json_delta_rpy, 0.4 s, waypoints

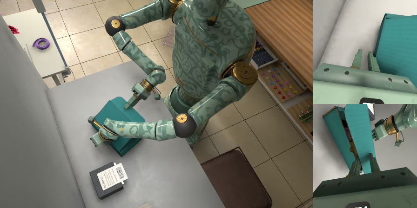R 484 22 127, 87 21 -45, 44 10 89, 25. L 671 77 58, 28 -28 -92, -95 -22 -22, 19. Base. Camera 688 478 1117, -30 -36 -88, -85 51 8

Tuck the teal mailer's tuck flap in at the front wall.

{"right": {"position": {"x": 3.8, "y": 0.6, "z": -4.8}, "rotation": {"roll": 0.7, "pitch": -3.0, "yaw": 0.0}, "grip": 0.22}, "left": {"position": {"x": -1.8, "y": -0.7, "z": -1.3}, "rotation": {"roll": 0.0, "pitch": 0.2, "yaw": -0.2}, "grip": 0.18}}
